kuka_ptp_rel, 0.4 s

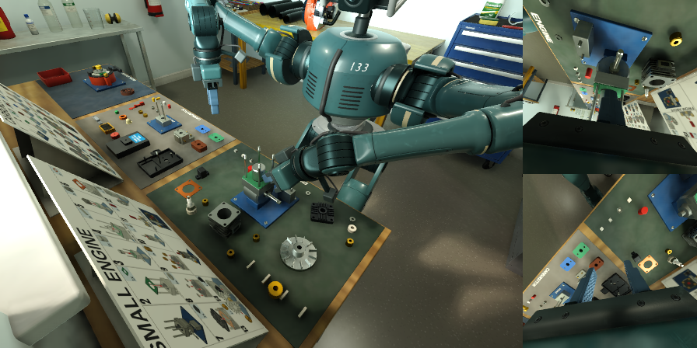R joints 136 55 -117 117 -62 89 88, 374 -231 187, 0 1 -100, 53 85 1, 50. L joints 118 40 -124 107 -33 37 120, 440 38 118, -1 -71 -71, 100 -3 0, 0. Torso joints 264. Base. Camera 791 319 528, -56 -49 -67, -67 74 2

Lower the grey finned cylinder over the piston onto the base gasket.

R: PTP_REL {A1 -5.87, A2 -11.40, A3 5.08, A4 -10.34, A5 1.38, A6 -0.57, A7 -15.68}
R: GRIP(80.2)
L: PTP_REL {A1 7.46, A2 4.89, A3 -1.07, A4 -0.25, A5 -3.64, A6 12.03, A7 -3.91}
L: GRIP(0.2)
